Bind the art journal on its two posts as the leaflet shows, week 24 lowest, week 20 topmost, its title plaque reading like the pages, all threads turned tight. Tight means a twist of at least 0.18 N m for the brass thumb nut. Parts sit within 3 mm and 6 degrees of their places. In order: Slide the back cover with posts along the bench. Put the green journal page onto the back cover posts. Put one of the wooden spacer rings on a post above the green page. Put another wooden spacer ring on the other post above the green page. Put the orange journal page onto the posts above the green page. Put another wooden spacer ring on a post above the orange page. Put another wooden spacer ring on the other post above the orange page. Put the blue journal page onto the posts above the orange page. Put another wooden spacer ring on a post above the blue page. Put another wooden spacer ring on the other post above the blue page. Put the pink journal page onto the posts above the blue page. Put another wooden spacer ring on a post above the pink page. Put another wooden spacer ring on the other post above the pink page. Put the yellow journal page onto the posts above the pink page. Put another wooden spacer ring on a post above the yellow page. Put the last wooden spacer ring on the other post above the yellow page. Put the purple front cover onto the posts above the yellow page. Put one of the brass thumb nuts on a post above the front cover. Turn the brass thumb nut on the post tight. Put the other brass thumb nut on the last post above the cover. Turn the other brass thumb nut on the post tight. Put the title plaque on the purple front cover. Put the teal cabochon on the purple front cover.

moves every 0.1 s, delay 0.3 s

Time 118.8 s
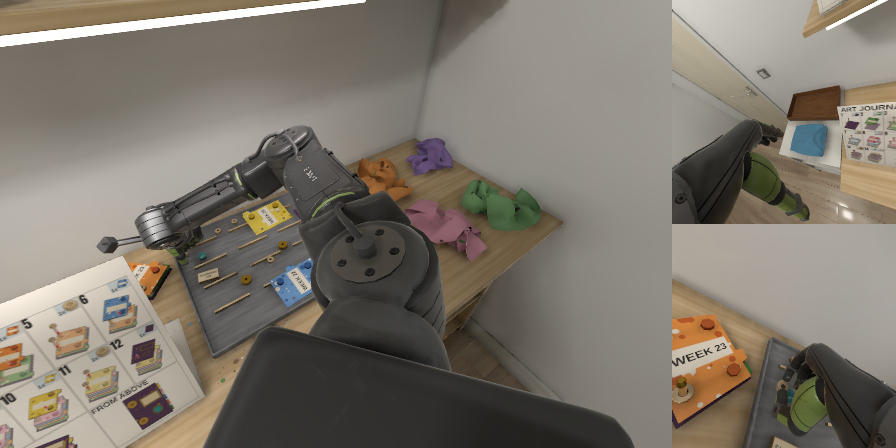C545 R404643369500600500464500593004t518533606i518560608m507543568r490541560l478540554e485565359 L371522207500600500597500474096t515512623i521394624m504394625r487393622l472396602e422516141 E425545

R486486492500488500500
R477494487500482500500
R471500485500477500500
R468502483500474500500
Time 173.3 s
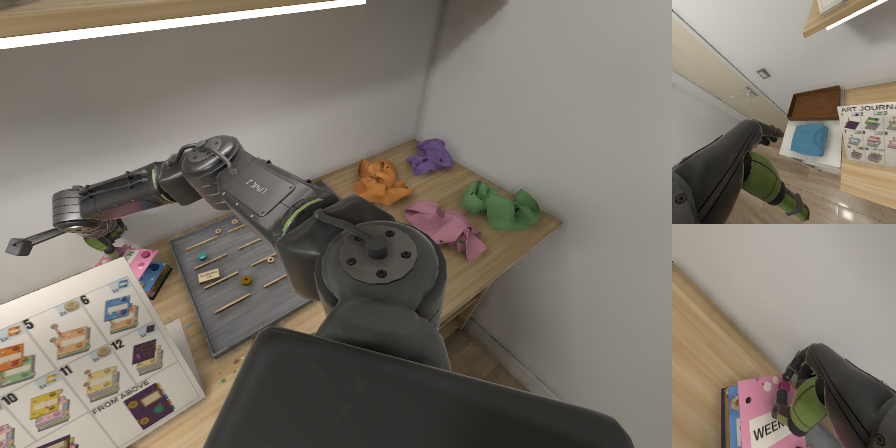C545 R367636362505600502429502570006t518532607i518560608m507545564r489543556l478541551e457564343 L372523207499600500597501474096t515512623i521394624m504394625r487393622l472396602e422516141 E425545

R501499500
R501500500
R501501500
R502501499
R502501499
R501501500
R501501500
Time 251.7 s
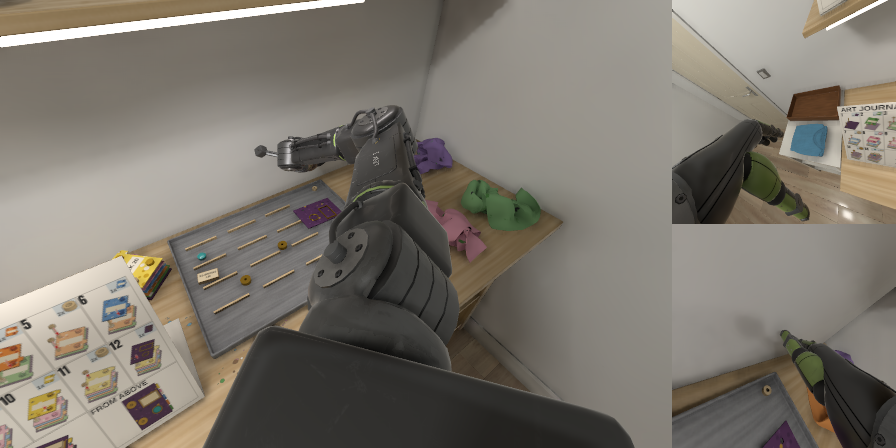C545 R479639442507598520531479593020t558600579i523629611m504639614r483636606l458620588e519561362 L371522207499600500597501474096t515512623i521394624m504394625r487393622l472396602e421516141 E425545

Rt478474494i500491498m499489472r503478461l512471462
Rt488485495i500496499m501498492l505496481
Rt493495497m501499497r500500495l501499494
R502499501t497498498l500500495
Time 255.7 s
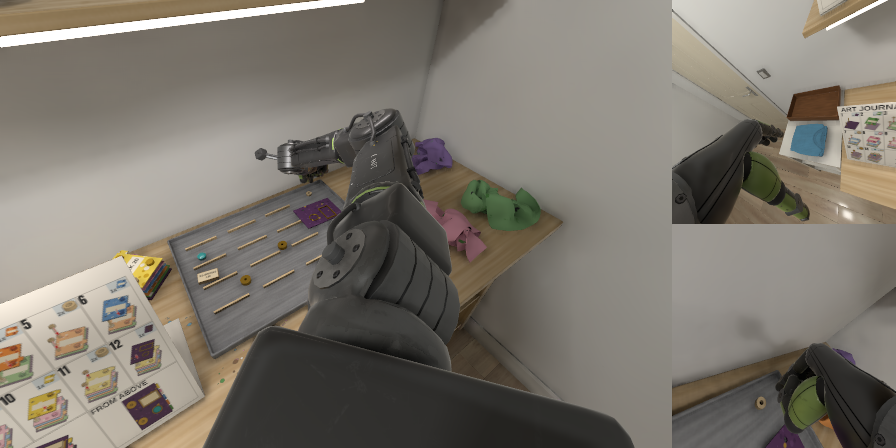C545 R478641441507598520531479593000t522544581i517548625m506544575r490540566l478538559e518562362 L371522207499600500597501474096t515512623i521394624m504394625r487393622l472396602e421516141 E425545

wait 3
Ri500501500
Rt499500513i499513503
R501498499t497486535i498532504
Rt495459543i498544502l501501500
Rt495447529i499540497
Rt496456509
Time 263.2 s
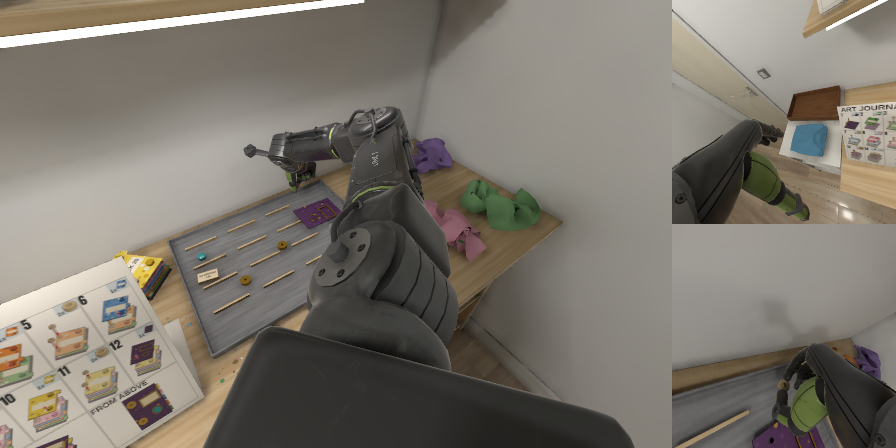C545 R464640429500600500515500599005t518532606i518560608m506543567r490541560l479540555e518561363 L371522207499600500597501474096t515512623i521394624m504394625r487393622l472396602e421516141 E425545

R447493456499478500500
R448493457499478500500
R448494457500478500500e477506500
R447493457500478501500e474507499
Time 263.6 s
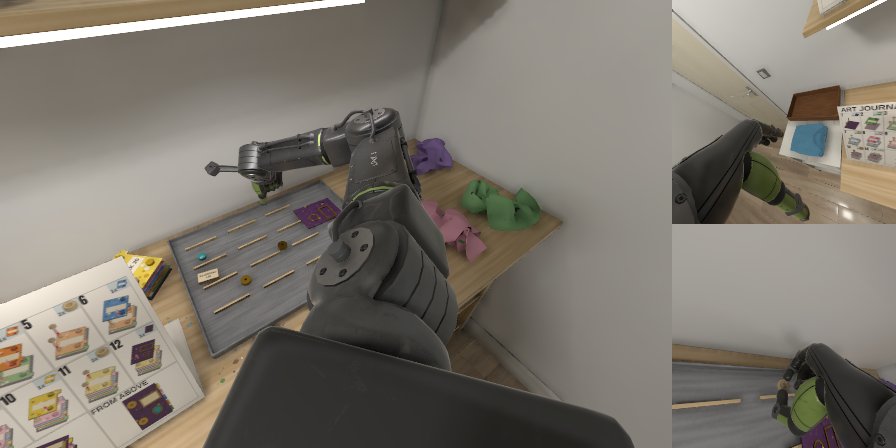C545 R441638411500600501483500599005t518532606i518560608m506543567r490541560l479540555e514563363 L371522207500600500597500474096t515512623i521394624m504394625r487393622l472396602e421516141 E425545

R447492457500479501500
R448494457500479500500
R448494457500478500500
R447493457500478500500
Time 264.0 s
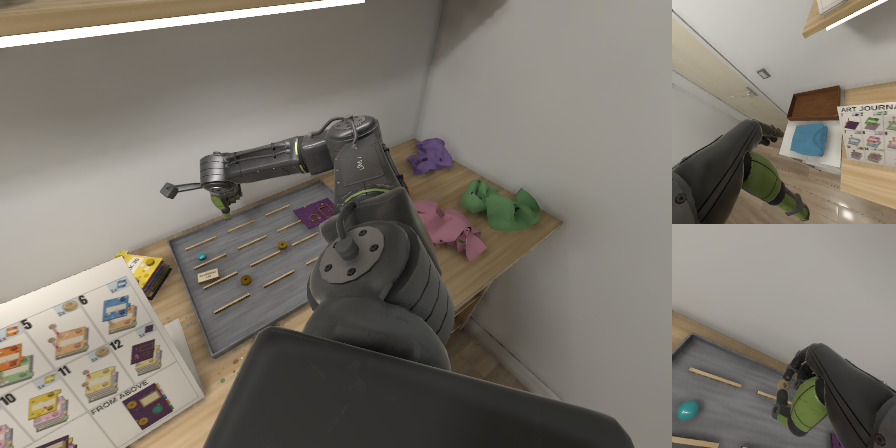C545 R418635393500600500452500588005t518532606i518560608m506543567r490541560l479540555e504567362 L371522207499600500597501474096t515512623i521394624m504394625r487393622l472396602e421516141 E425545

R448495458500479500500
R448496458500479501500e459506487
R449498458500479501500
R452499461500480501500
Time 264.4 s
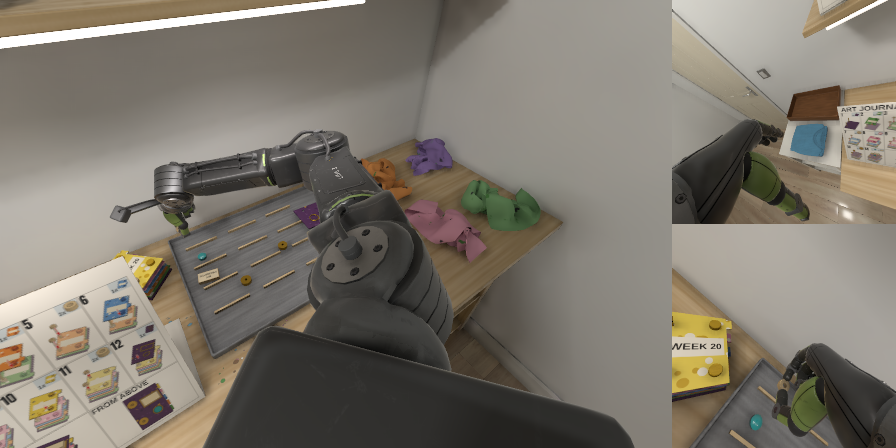C545 R396634375501600500427500568005t518532606i518560608m506543567r490541560l479540555e488572358 L371523207499600500597501474096t515512623i521394624m504394625r487393622l472396602e421516141 E425545

R460501467500483501500
R469501474500487501500
R481501483500492500500
R490501490500495500500
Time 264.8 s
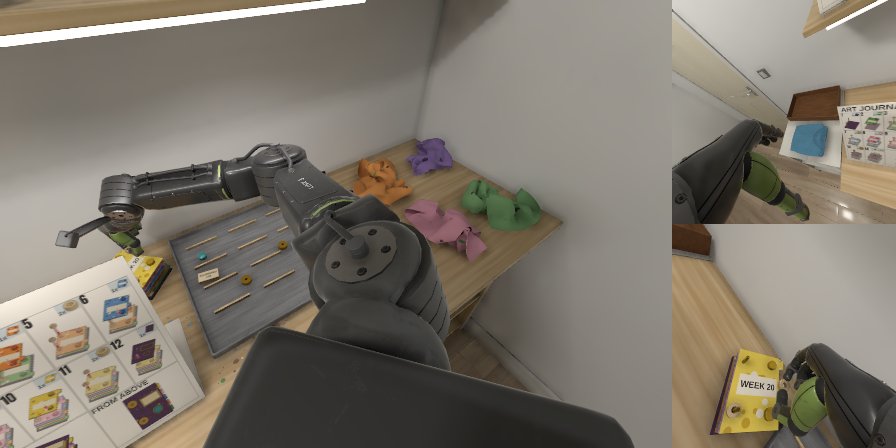C545 R375633358500600500410500543005t518532606i518560608m506543567r490541560l479540555e472574351 L371522207499600500597501474096t515512623i521394624m504394625r487393622l472396602e422516141 E425545

R496500496
hold
hold
R502499500
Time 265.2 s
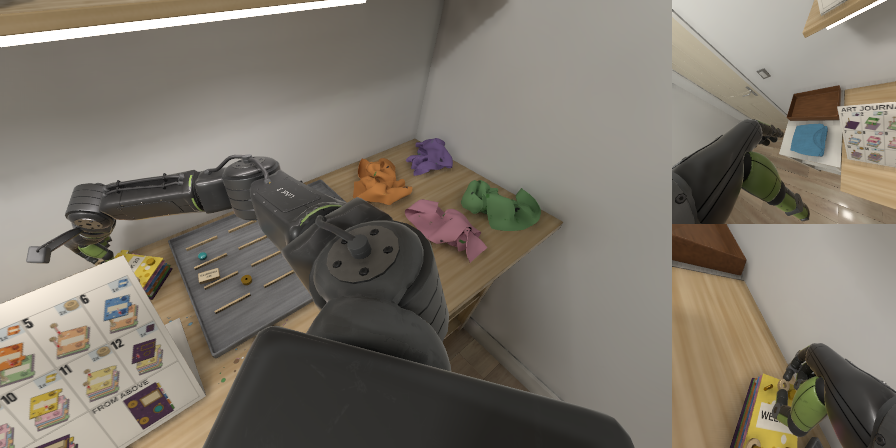C545 R367635351501600500405501532005t518532606i518560608m506543567r490541560l479540555e466575347 L372522207499600500597501474096t515512623i521394624m504394625r487393622l472396602e422516141 E425545

hold
hold
hold
hold
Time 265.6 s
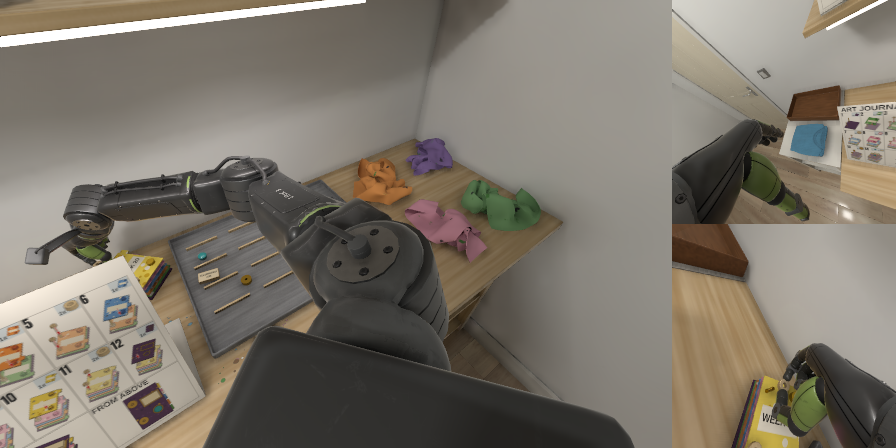C545 R367635351500600500405500532005t518532606i518560608m506543567r490541560l479540555e466575347 L372522207500600500597501474096t515512623i521394624m504394625r487393622l472396602e422516141 E425545

hold
hold
R501499500
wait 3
R502501497
R502502494
R502502494501500501500
R502501495
R502502497500500500500
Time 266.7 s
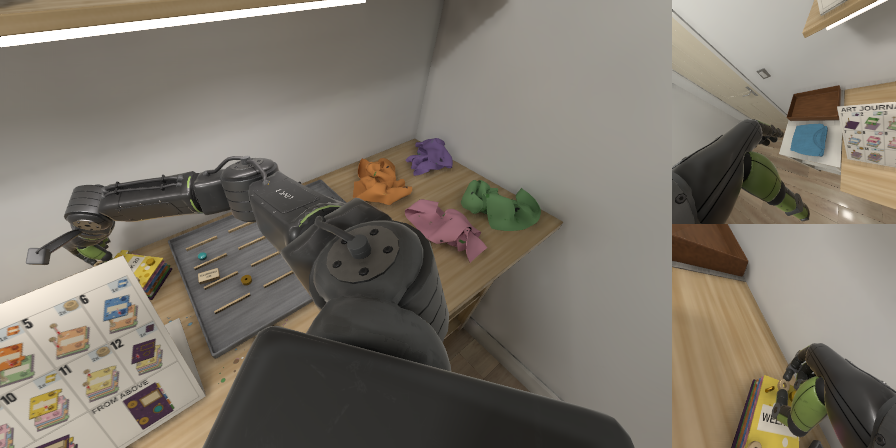C545 R367635351500600500405500532005t518532606i518560608m506543567r490541560l479540555e466575347 L372522207499600500597501474096t515512623i521394624m504394625r487393622l472396602e422516141 E425545

R501502499t500503499i500498500l500500499
R501504499
R501505499
R501508499
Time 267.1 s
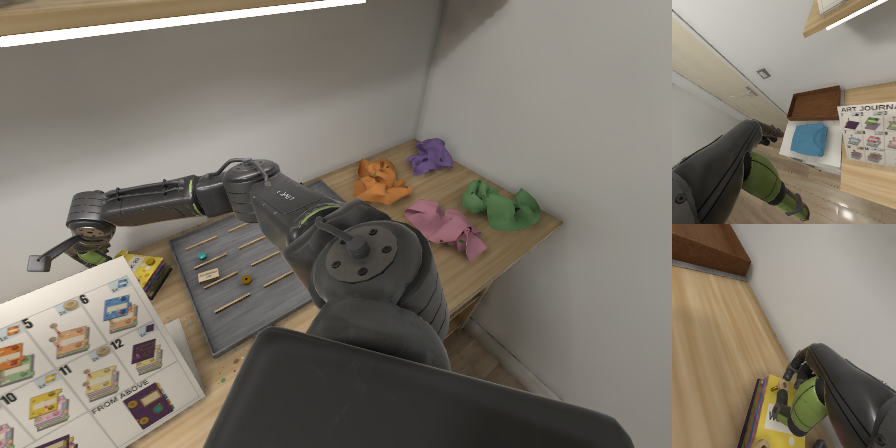C545 R367637349500600500405500532005t518532606i518560608m506543567r490541560l479540555e467576347 L372522207499600500597501474096t515512623i521394624m504394625r487393622l472396602e422516141 E425545

R501509500499500501500
R501508500
R501505499
R501504499
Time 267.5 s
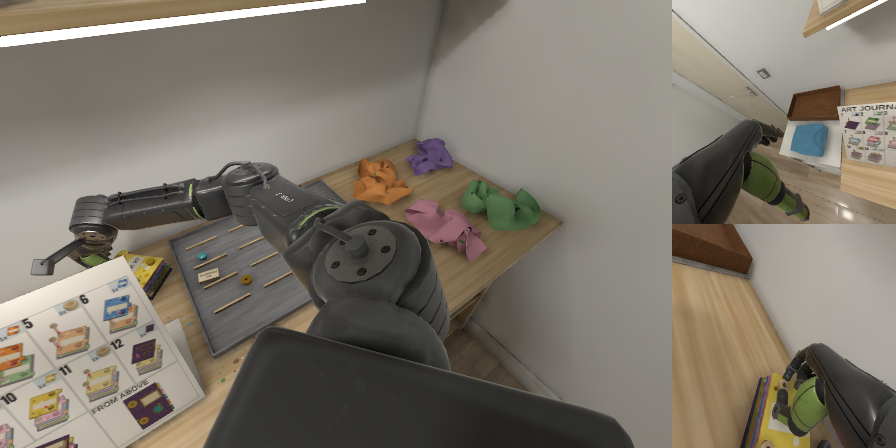C545 R367640349500600500405500532005t517533606i518561608m506543567r490541560l478540554e467578346 L372522207499600500597501474096t515512623i521394624m504394625r487393622l472396602e422516141 E425545

R501503499t500502499
R501502499t500501500i500499500
Rt500499500i500501500
Rt500497500i500503500
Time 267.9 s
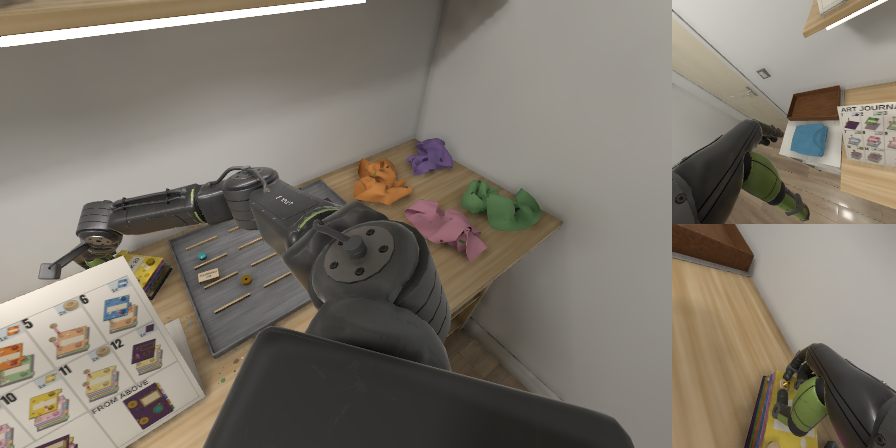C545 R367643349499600499405500532005t517533606i518561608m506543567r490541560l478540554e466579346 L372522207499600500597501474096t515512623i521394624m504394625r487393622l472396602e422516141 E425545

Rt500496500i500504500
Rt500497500
Rt500499500
Rt500501500
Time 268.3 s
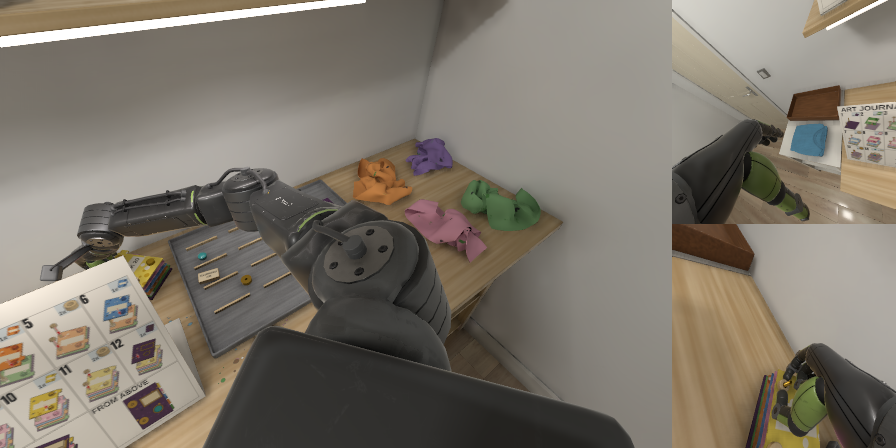C545 R367643349499600499405499532007t517531606i518562608m506543567r490541560l478540554e466579346 L372522207499600500597501474096t515512623i521394624m504394625r487393622l472396602e422516141 E425545

Ri499501501
hold
hold
hold
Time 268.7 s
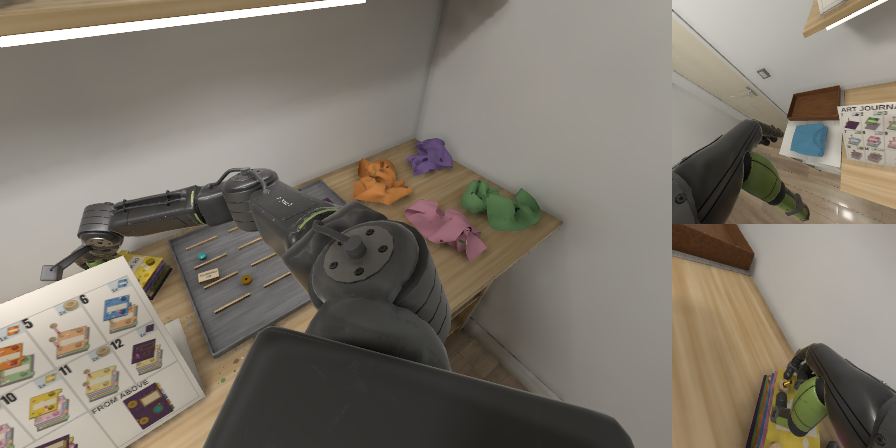C545 R367643349499600499405499532010t517529606i518564608m506543567r490541560l478540554e466579346 L371522207499600500597501474096t515512623i521394624m504394625r487393622l472396602e422516141 E425545

R501486500i499502500
R503474501500501500500t499495500i498508500m500500501r500500501l500500501e502486507
R511469505500504500500t499494500i499506499m500500504r500500502l500500502
R522473510500508500500m500500505r500498503l500500503
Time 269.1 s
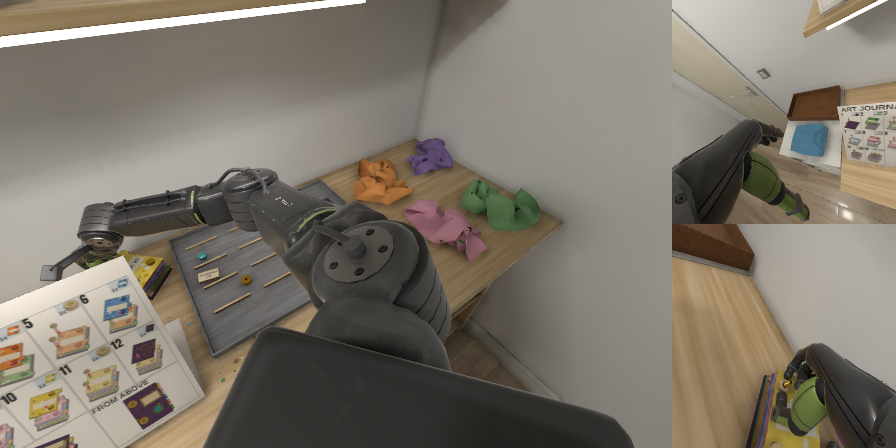C545 R367642349499600499405500532010t517529606i517565609m506543567r490541560l479540554e467578346 L371522207500600500597500474096t515512623i521394624m504394625r487393622l472396602e422516141 E425545

R536483517499514500500t500498500i500500499m500500505r500498503
R548494523499520500500r500499503
R557503528499523500500m500500502l500500502
R560506530499524500500
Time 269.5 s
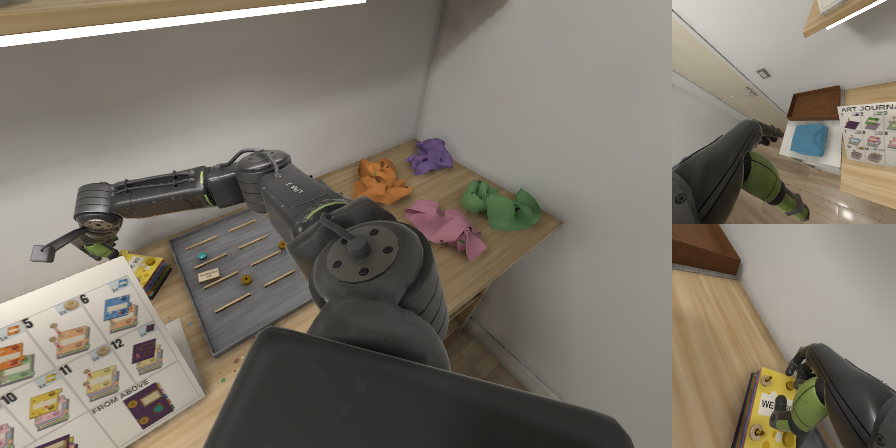C545 R376631354499600499410499543018t517524606i517571608m506543572r490539563l478540557e475573353 L372522207500600500597500474096t515512623i521394624m504394625r487393622l472396602e422516141 E425545

R561507530499525500500r500501501
R561506530499525500500r500501501l501499501
R562506530498525500500
R562507530498525500500
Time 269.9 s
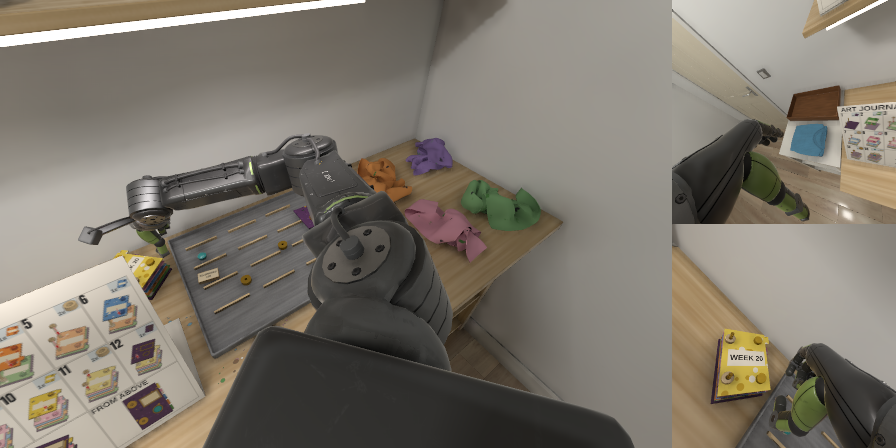C545 R400633366498600499431499572018t517524606i517570607m506543574r490540565l478540559e494570360 L371522207499600500597501474096t515512623i521394624m504394625r487393622l472396602e422516141 E425545

R561507530499526499500
R561506530499525499500
R561506530499525500500
R561506530499525500500
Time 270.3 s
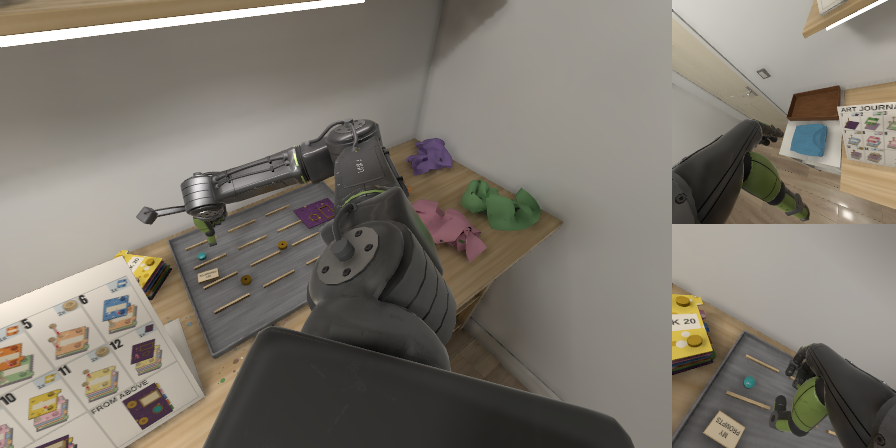C545 R426636380497600498463501593018t517524606i517570607m506543574r490540566l479539559e512564363 L371522207499600500597501474096t515512623i521394624m504394625r487393622l472396602e421516141 E425545

R561506530498525499500
R561506530498525499500
R559506529498524499500
R555505527499523500500
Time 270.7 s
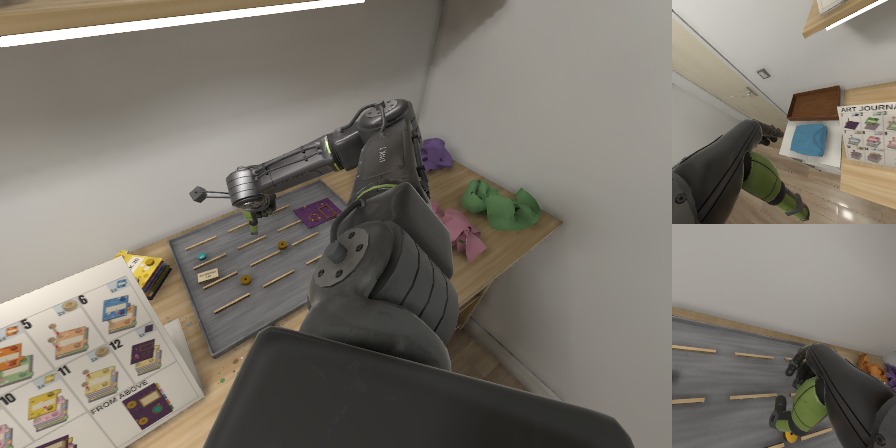C545 R452640394496600497499503600018t517524606i517570607m506543574r490540566l479539559e524556362 L371522207499600500597501474096t515512623i521394624m504394625r487393622l472396602e421516141 E425545

R547505522499519500500
R537505517499515499500
R524504511500510499500
R514502506500506500500
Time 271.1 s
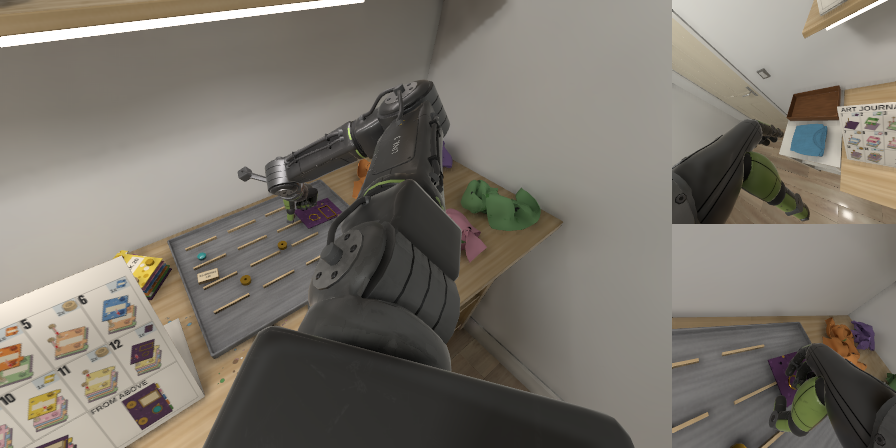C545 R475643405495600496532505595018t517524606i517570607m506543574r490540566l479539559e530550361 L371522207499600500597501474096t515512623i521394624m504394625r487393622l472396602e421516141 E425545

R506500502
hold
R501498499
hold
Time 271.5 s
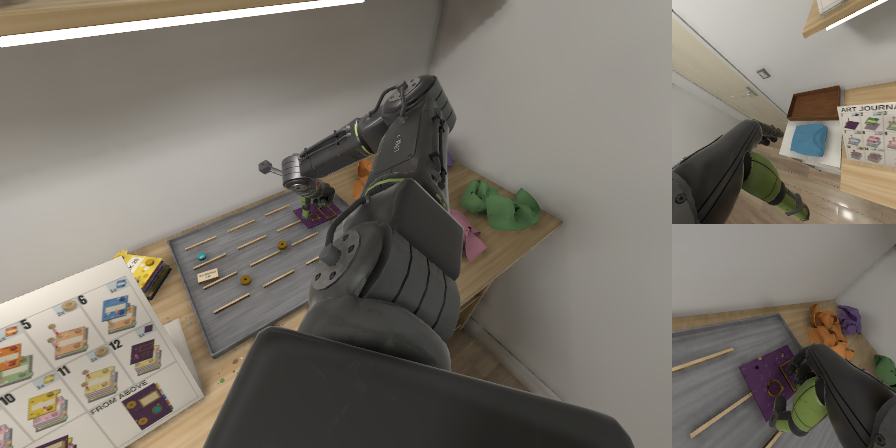C545 R482644409494600496542506591018t517524606i517570607m506543574r490540566l479539559e531549360 L371522207499600500597501474096t515512623i521394624m504394625r487393622l472396602e421516141 E425545

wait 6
R499499498
hold
R500498499
hold
hold
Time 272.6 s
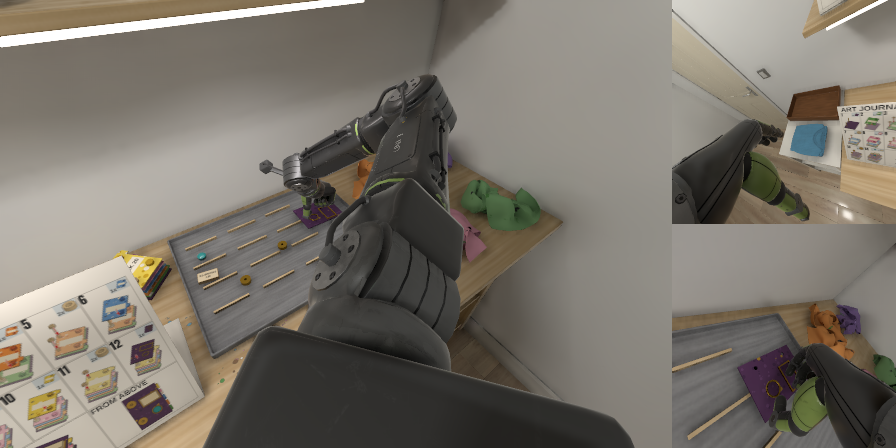C545 R482644409495600496542506591018t517524606i517570607m506543574r490540566l479539559e530549360 L371522207499600500597501474096t515512623i521394624m504394625r487393622l472396602e421516141 E425545

R501505500
R502511501499500500500
R501514500
R501513500
R501509500
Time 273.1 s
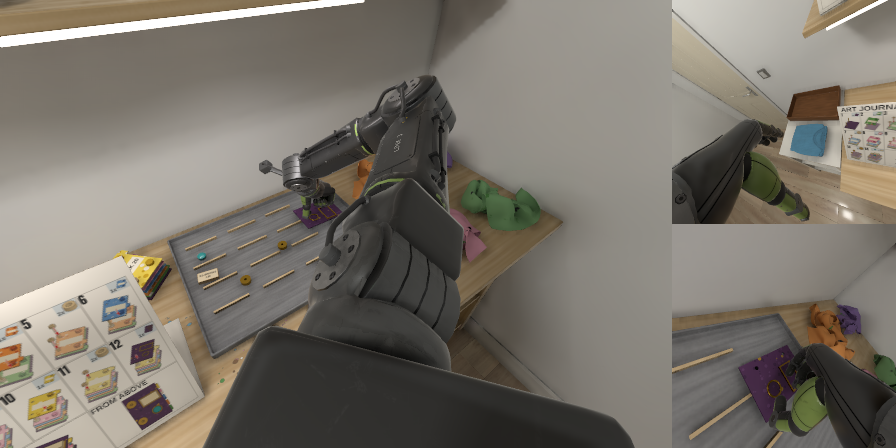C545 R482646409495600496542506591018t517524606i517570607m506543574r490540566l479539559e530550361 L371522207499600500597501474096t515512623i521394624m504394625r487393622l472396602e421516141 E425545

R501506499
R501503498
hold
R500499499
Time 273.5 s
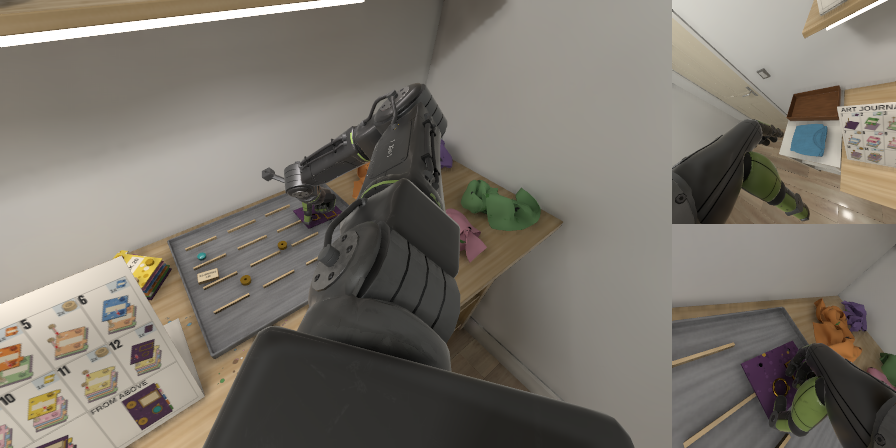C545 R482651410495600495542507591018t517524606i517570607m506543574r490540566l479539559e528553361 L371522207499600500597501474096t515512623i521394624m504394625r487393622l472396602e421516141 E425545

Rt501505500i501495500
hold
hold
Rt500499500i499500500
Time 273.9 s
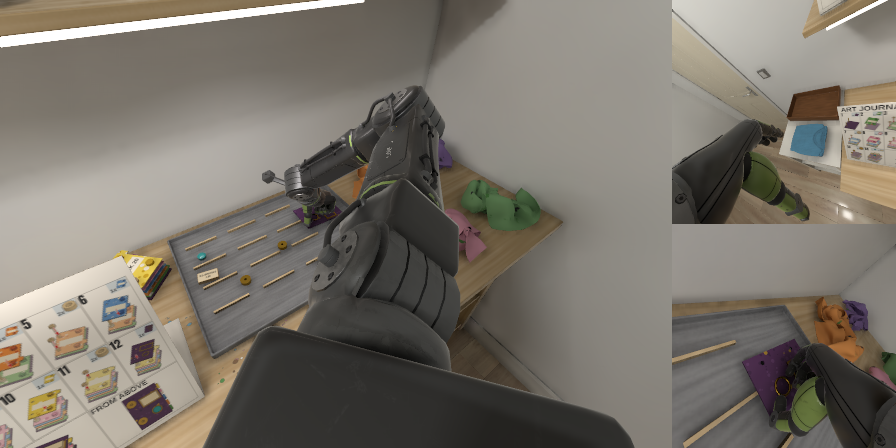C545 R482652410495600495542507591017t517525606i517569607m506543574r490540566l479539559e527553361 L371522207499600500597501474096t515512623i521394624m504394625r487393622l472396602e421516141 E425545

Rt500500499i500498499
Rt500501498i501496498m500500497r500500497l500500498
Rt500502499
Rt500504499i501496499m500500497l500500497
Rt500505499i500495499m500500497r500500497
Rt500505498m500500497l501500498
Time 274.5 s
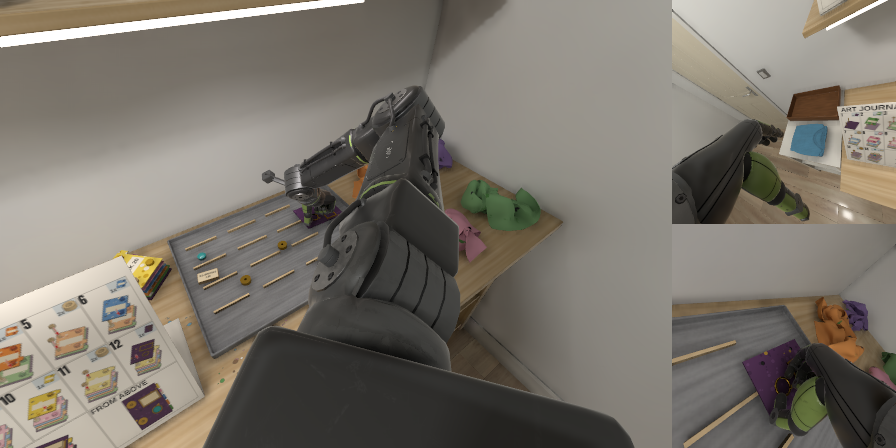C545 R482652410495600495542507591013t518527606i518566607m506543572r491540564l479539558e527553361 L371522207499600500597501474096t515512623i521394624m504394625r487393622l472396602e421516141 E425545

Ri501494498m500500497r499500497l501501498
Rm500500497r499500497l501501498
R501499499
R501498499t500505498m500500497r500501497l500500498
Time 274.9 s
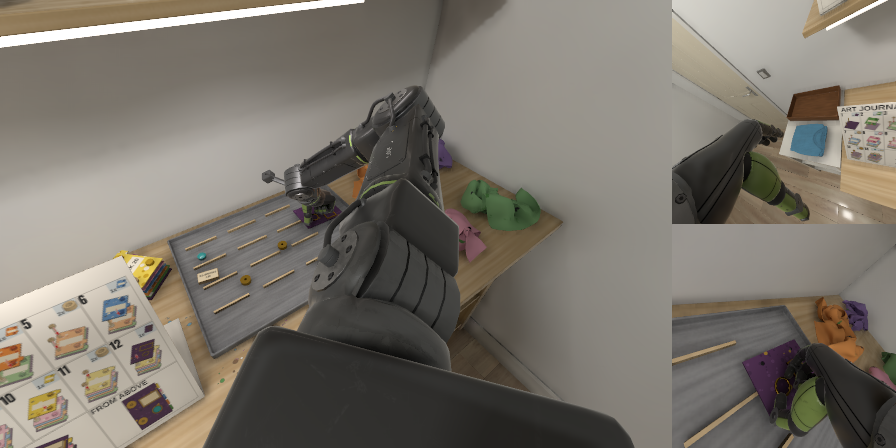C545 R482652410495600495542507591013t517527607i517566608m506543569r491540561l479539556e527553361 L371522207499600500597501474096t515512623i521394624m504394625r487393622l472396602e421516141 E425545

R501492499
R501485499m500501497l500500498
R500479499
R498477498500498501500r500501499l500501499
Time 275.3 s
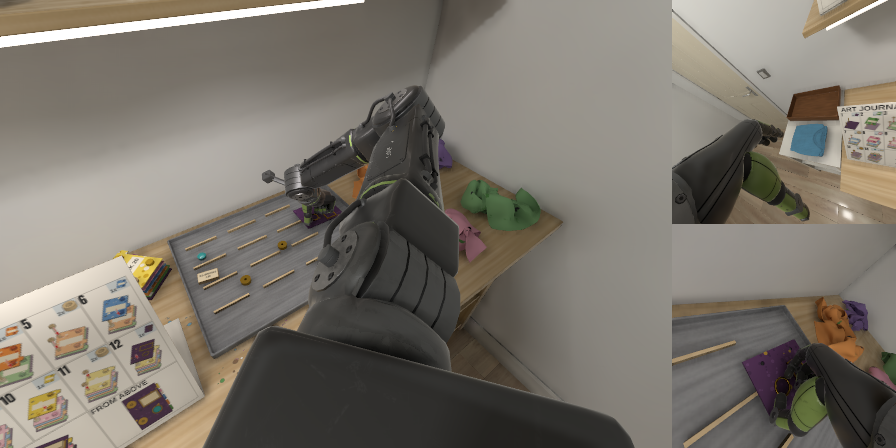C545 R482652410495600495542507591013t518527607i518566608m506543565r490541558l479540553e528553361 L371522207499600500597501474096t515512623i521394624m504394625r487393622l472396602e421516141 E425545

R493479496500495501500
R487482493501491500500e508497498
R479487490501485500500m500501500r499501499l500501499
R473491487502481501500
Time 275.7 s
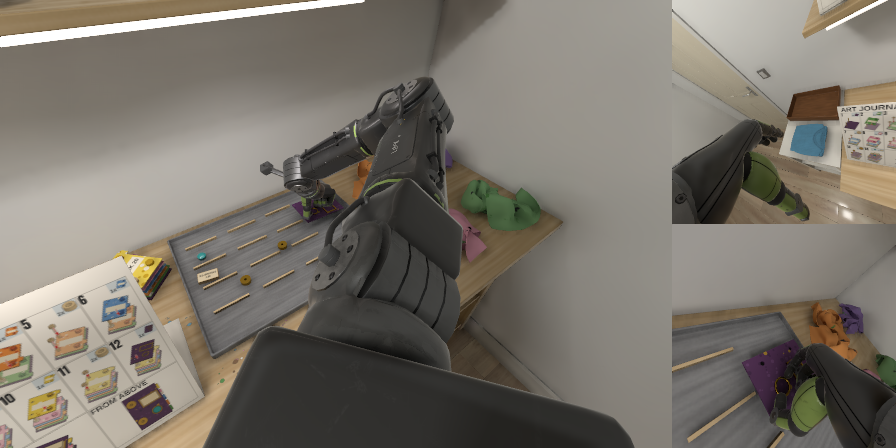C545 R482644409494600495540507592013t517527607i518566608m506544563r490541557l478541552e531548360 L371522207499600500597501474096t515512623i521394624m504394625r487393622l472396602e421516141 E425545

R470493486502479500500
R469493485502478500500
R468493485501477501500
R468493485501477501500
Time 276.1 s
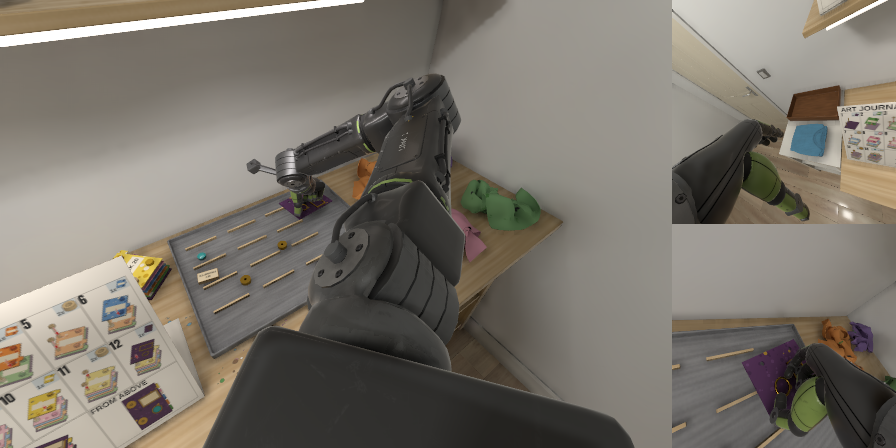C545 R472639405495600496518505598014t517527607i518566608m506545563r490542556l478542551e532549360 L371522207499600500597501474096t515512623i521394624m504394625r487393622l472396602e421516141 E425545

R469493485502478501500
R469493485502478501500
R469493485501478500500
R469493485501478500500
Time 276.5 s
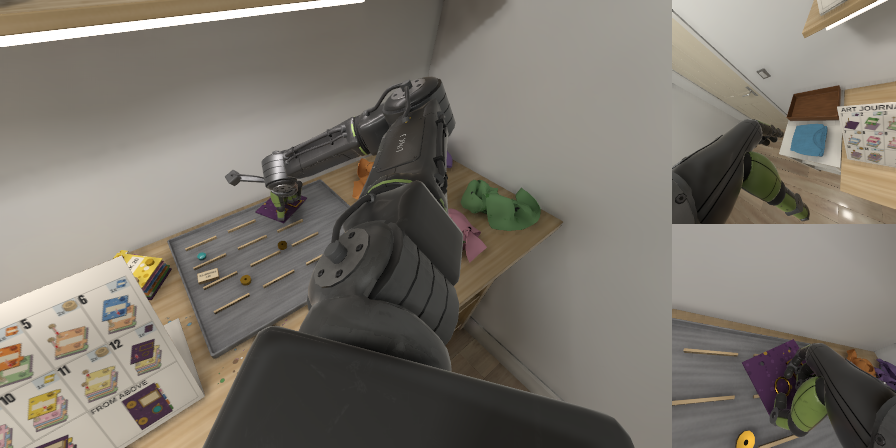C545 R458637399496600496484503599014t517527607i518566608m506545563r489542556l478542551e530550361 L371522207499600500597501474096t515512623i521394624m504394625r487393622l472396602e421516141 E425545

R469493486502478501500
R469493485501478501500
R469493485501478500500
R469493485501478500500
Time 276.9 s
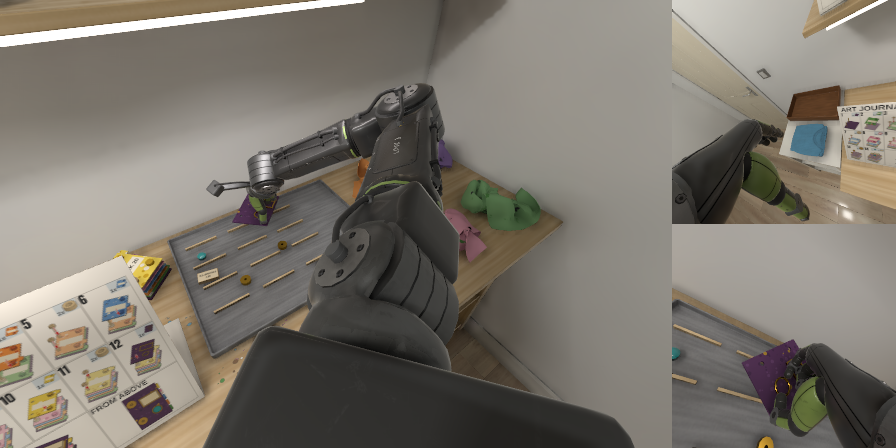C545 R444634393497600497452501588014t517527607i518566608m506545563r489542556l478542551e527553362 L371522207499600500597501474096t515512623i521394624m504394625r487393622l472396602e421516141 E425545

R469493486501478501500
R469493486501477501500
R469494485502477500500
R469494485502478500500
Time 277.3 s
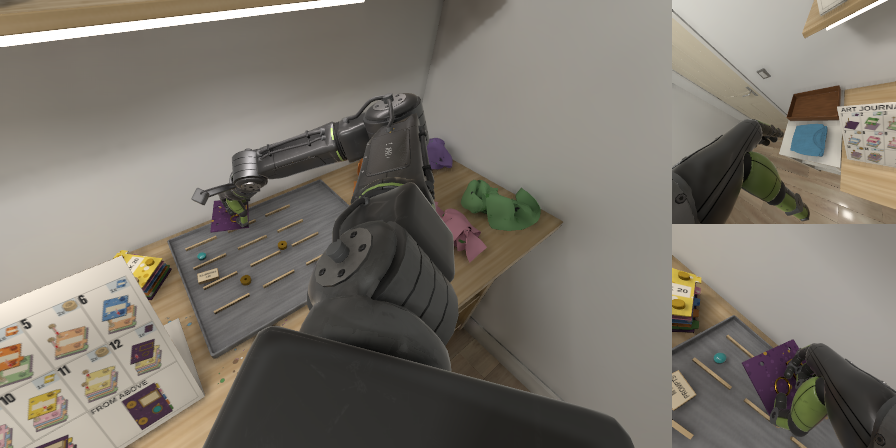C545 R431632387498600497427500568014t517527607i518566608m506545563r489542556l478542551e521557362 L371522207499600500597501474096t515512623i521394624m504394625r487393622l472396602e421516141 E425545

R469496485501478500500
R468497486501477500500e472510500
R469499486501477500500e470509499
R469498486501478500500e468512497
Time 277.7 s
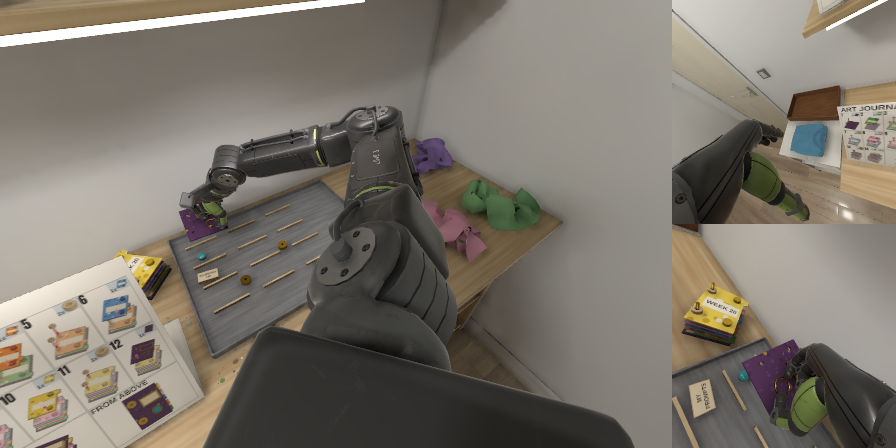C545 R417630381498600498408499540014t517527607i518566608m506545563r489542556l478542551e513563363 L371522207499600500597501474096t515512623i521394624m504394625r487393622l472396602e421516141 E425545

R470500485501478500500
R469500485502478500500
R470500486502478500500
R471500487501479500500
